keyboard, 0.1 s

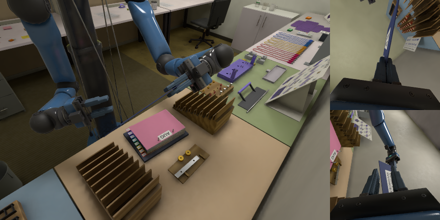R -178 404 449, 95 -24 20, -28 -94 20, 32. L 30 293 392, -75 18 -64, 59 62 -52, 6. Base. Camera 656, 3 68 73, 100 -5 0

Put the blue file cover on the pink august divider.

R> d3 L> f6 w16 i3 j3 x6
